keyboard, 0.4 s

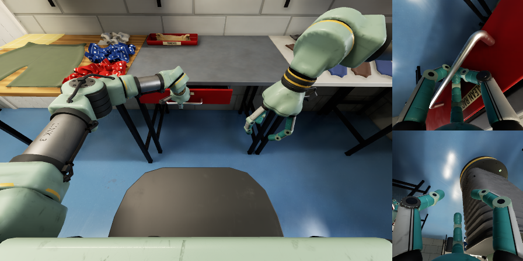R 192 340 274, -16 99 -4, -21 -7 -97, 59, tips 0 -37 147, 33 19 147, -32 19 147. L -75 513 597, 0 87 49, -86 -25 44, 0, tips 0 4 144, 8 -3 144, -3 -5 145. Base. Head 0 52. Camera 1201, 0 79 62, 100 0 0

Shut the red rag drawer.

L> f1 w3 z24
